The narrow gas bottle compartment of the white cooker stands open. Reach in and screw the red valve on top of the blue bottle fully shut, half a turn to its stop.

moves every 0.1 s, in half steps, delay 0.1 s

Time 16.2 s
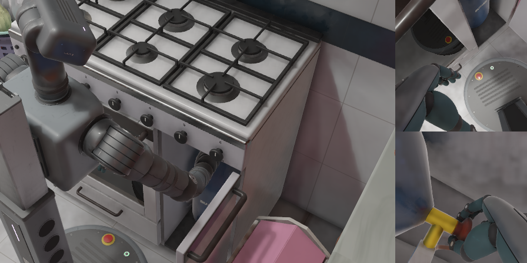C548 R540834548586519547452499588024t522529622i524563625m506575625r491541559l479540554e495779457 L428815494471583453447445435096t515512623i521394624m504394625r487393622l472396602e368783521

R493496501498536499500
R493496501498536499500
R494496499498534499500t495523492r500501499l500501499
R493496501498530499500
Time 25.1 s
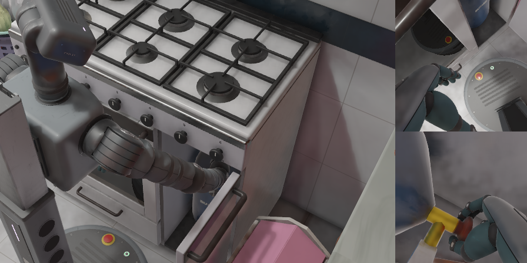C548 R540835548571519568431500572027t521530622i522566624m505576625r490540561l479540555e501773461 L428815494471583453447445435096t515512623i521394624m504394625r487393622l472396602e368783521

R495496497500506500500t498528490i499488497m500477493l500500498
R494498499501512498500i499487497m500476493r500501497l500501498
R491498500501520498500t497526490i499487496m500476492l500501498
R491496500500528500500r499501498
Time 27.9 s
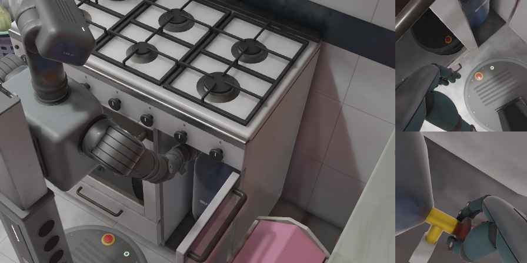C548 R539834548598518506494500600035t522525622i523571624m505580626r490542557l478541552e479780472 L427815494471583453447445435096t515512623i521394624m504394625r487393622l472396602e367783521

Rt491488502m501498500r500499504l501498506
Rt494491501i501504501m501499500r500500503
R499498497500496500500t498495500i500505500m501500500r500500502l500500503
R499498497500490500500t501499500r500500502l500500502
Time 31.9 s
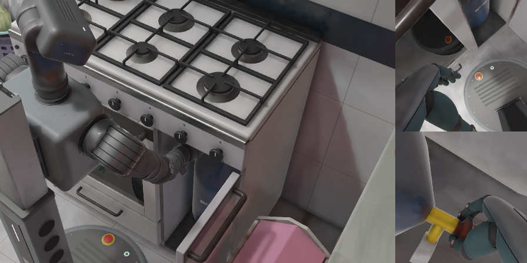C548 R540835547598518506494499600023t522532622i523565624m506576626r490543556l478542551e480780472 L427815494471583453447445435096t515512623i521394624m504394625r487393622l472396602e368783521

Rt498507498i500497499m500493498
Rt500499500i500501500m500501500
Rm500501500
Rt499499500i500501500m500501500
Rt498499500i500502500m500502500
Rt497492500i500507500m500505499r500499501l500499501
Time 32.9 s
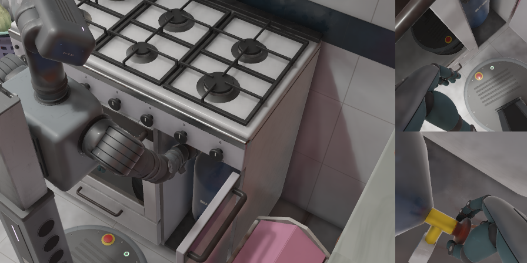C548 R539834548598518506494500600044t519519623i523575625m506582625r490541559l478541554e479780472 L427815494472583453447445435096t515512623i521394624m504394625r487393622l472396602e367783521

R499498497500496500500t494490500i501505500m500501500l501499504
R502500496500490500500t501498500i500504500r500500502l500500502
R503500495500480500500t504503500r500500502l500500502
R502498496500472500500
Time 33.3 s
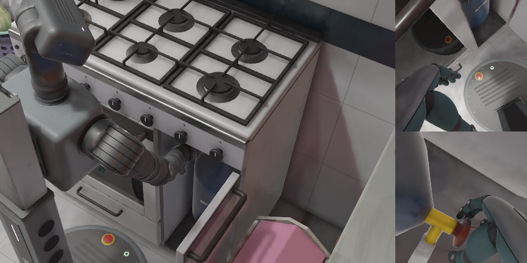C548 R539834548598518509491500600058t511508624i524581625m506581625r490540565l479539558e480781470 L427815494471583453447445435096t515512623i521394624m504394625r487393622l472396602e368783521

R500498496500468500500
R500498496500468500500
R500500496500468500500
R502498496502466501500
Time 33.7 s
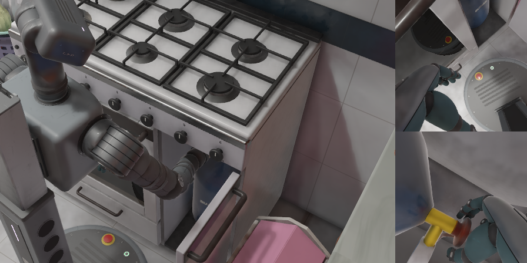C548 R539834548593518531468501595055t515512624i524581625m506582625r490540566l478539560e488782460 L427815494472583453447445435096t515512623i521394624m504394625r487393622l472396602e368783521

R504496497502466501500
R504498495500468500500t500503500i500497500m500497500
R502498496500468500500t500505500i500495500m500495500
R502498496500470500500t500505500i500495500m500495500
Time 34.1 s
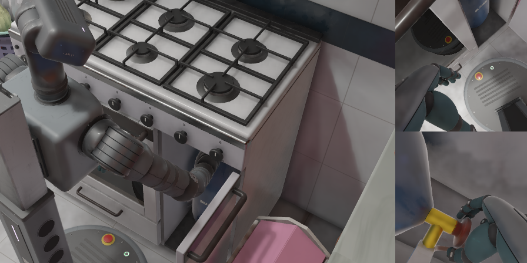C548 R539834548582518554445500584053t515512624i524581625m506581625r490540566l478539560e498777457 L427815494471583453447445435096t515512623i521394624m504394625r487393622l472396602e368783521

R502498496500478500500t500504500m500496500
R501498498499488502500t501509499i500496500m500495499r500500499l501500499
R498498499499494502500t502522495i499490498m500489497r500500497l501500497
Rt502530492i499486497m500485495
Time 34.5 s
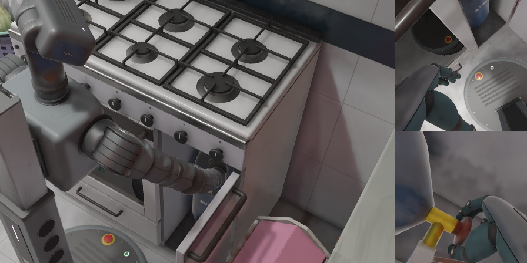C548 R540834548572519567432500573044t515517624i524575625m506577626r490540566l479539560e501773460 L427815494471583453447445435096t515512623i521394624m504394625r487393622l472396602e368783521

Rt501521495i499493498m500488496r500500497l501500497
Rt500523494i499493499m500482495r500500497l501500497
Rt500529490i499489497m500479494
Rt499527490i499489497r500500497l500500498
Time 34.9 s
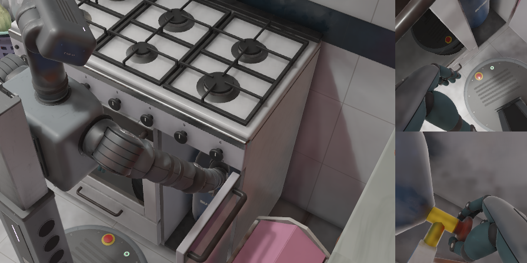C548 R540835548571519568431500572027t520529622i523566624m506576625r490540562l479539556e501773460 L428815494471583453448445435096t515512623i521394624m504394625r487393622l472396602e368783521

R496498498501506498500t498528489i499487496m500477492l500500498
R494498499501512498500i499486496m500476492r500501497
R493498501498520499500l500501498
R493498501498528499500r500501498
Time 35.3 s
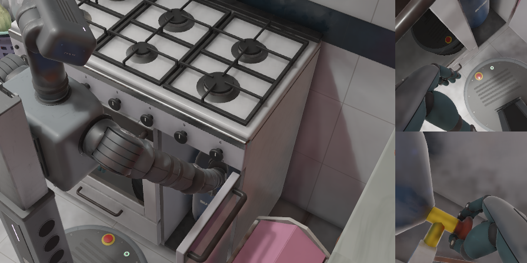C548 R540834548574518565434499575024t522532622i523565624m506576626r490540559l479539553e501774460 L428815494471583453447445435096t515512623i521394624m504394625r487393622l472396602e368783521

R493498501498532499500
R492498503498534499500
R492496503498536499500t496526490r499501499l500501499
R492496503498536499500
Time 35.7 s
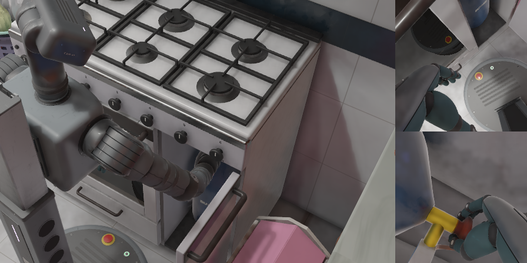C548 R540834548586518548452499587023t522532622i523564624m506575626r490541557l479540552e496778458 L427815494471583453447445435096t515512623i521394624m504394625r487393622l472396602e368783521

R492498503498536499500
R492498503498536499500r500501499l500501500
R493496501498536499500t494527489i499489496
R491498500497534501500
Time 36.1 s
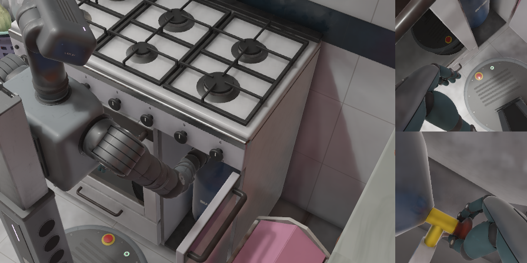C548 R540835548595518525475499597022t523532622i523563624m506574625r490542556l478541551e486781463 L428815494471583453448445435096t515512623i521394624m504394625r487393622l472396602e368783521

R488498501497526501500
R488498501496520500500
hold
hold
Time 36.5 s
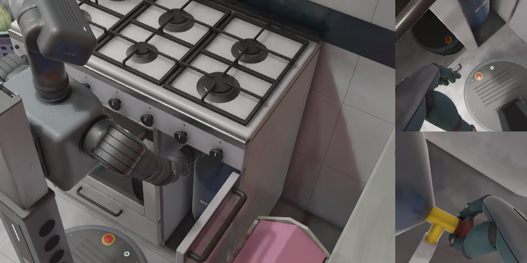C548 R541835547598517509491499600020t523533622i523562623m506574625r490543556l478542551e481780471 L428815494471583453447445435096t515512623i521394624m504394625r487393622l472396602e368783521

hold
Rt496512496i499495499m500488497
Rt499500500i500499500m500499500
Rt500499500i500501500m500501500
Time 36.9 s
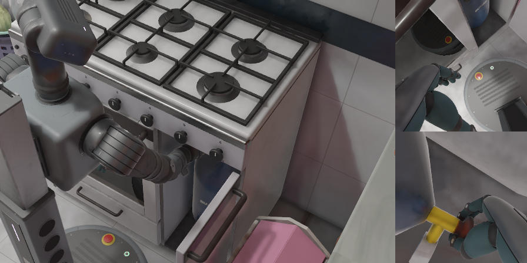C548 R541835547598517508492499600020t523533622i523563624m506574625r490543556l478542551e481779472 L428815494471583453447445435096t515512623i521394624m504394625r487393622l472396602e367783521

Rt499499500i500501500m500501500
Rt498499500i500501500m500501500
Rt498498500i500501500m500501500
R494498499t495487501i500511500m500508499r500500503l501498502
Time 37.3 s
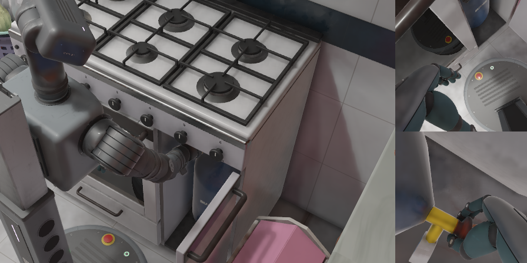C548 R540834547598517506494500600026t524531623i523566624m506577626r490543556l478542551e480779472 L427815494471583453447445435096t515512623i521394624m504394625r487393622l472396602e367783521

Rt491481501i500515500m501510499r500499504l500499503
Rt490481501m501507500r500498507l501498506
Rt491485500i500505501m501500500l500500504
Rt497497500m500496500r500501503l500500502
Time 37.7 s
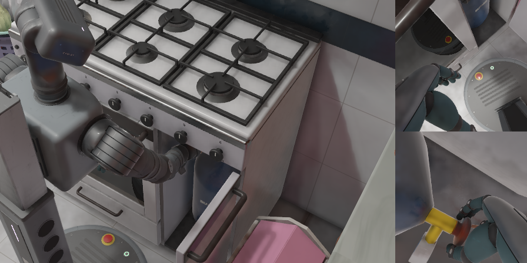C548 R539834547598518506494500600054t516513624i523580625m506586625r490541560l478540554e480780472 L427815494472583453447445435096t515512623i521394624m504394625r487393622l472396602e368783521

Rt501504500m500495500r500500502l500500502
R497498496t502498500i500507500m500504500r500500502
R493498492t502491500i500513500m500511500
R487498481500496500500r500499501l501500501
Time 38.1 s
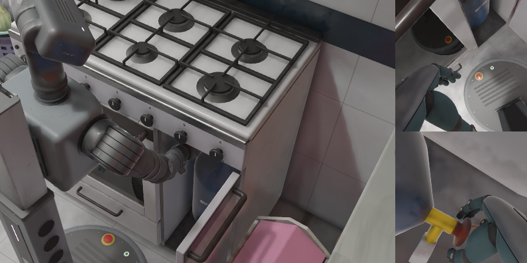C548 R539834547598518506494500600057t514510624i523582626m507583625r490541565l478540558e480780472 L427815494472583453447445435096t515512623i521394624m504394625r487393622l472396602e368783521

R479498470501494498500r500499501
R466498455502492496500
R451500440500490496500l500499501
R444506425500490496500m500496500
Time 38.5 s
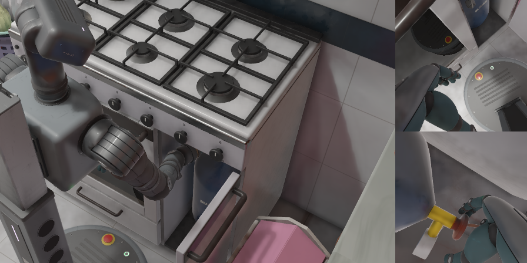C548 R534834542598517510490500599079t515501624i523593626m506597625r490540566l479540559e479785459 L427815494472583453447445435096t515512623i521394624m504394625r487393622l472396602e368783521

R441510419501490494500m500494500
R439510423503492495500m500498500
R439514423502494496500
R440516425500494496500
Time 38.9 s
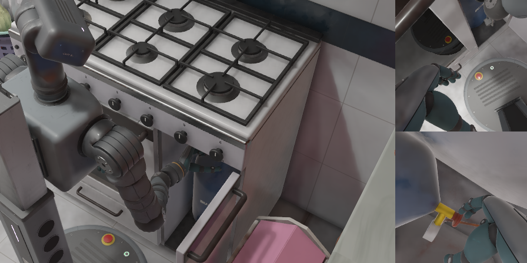C548 R521836525598514517483500598077t515501624i523593626m506593625r490540566l479539560e475789439 L427815494471583453447445435096t515512623i521394624m504394625r487393622l472396602e368783521

R440518425500494496500
R440520425502496496500
R440522425502496496500
R443522429500498496500
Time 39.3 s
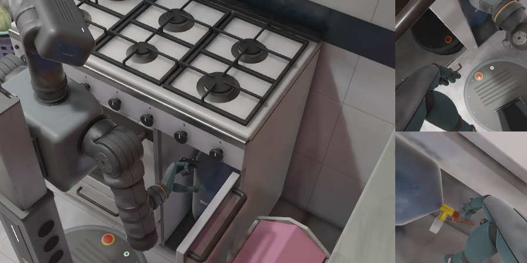C548 R507840509597511522478500598077t515501624i523593626m506593625r490540566l479539560e472788425 L427815494471583453447445435096t515512623i521394624m504394625r487393622l472396602e368783521

R449520434
R458516449501500498500
R471512467
R484506482
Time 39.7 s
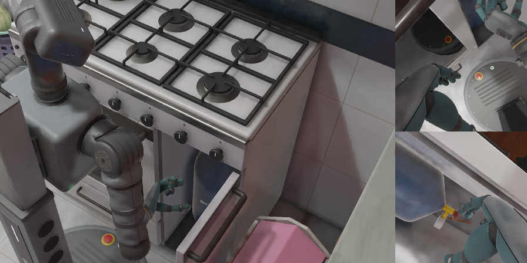C548 R496844495597509523477500597077t515501624i523593626m506593625r490540566l479539560e468787419 L427815494471583453447445435096t515512623i521394624m504394625r487393622l472396602e368783521

hold
R499500497
hold
hold
R500500500
